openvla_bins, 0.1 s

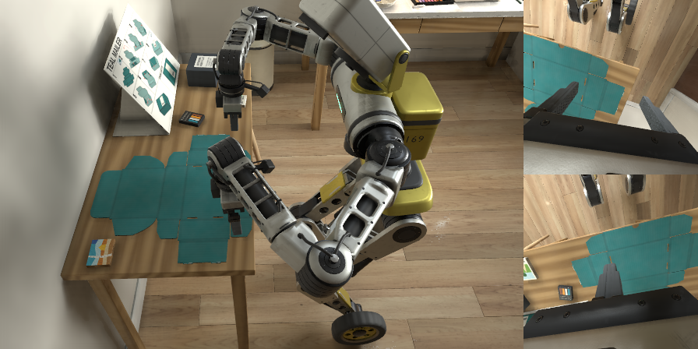R -78 -138 1231, 0 68 73, 3 73 -68, 0. L -62 81 1032, 4 57 82, 9 82 -57, 110. Base. Camera 985, 0 -68 -73

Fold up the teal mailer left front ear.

128 128 128 128 128 128 1 126 125 130 122 128 131 255 128 128 128
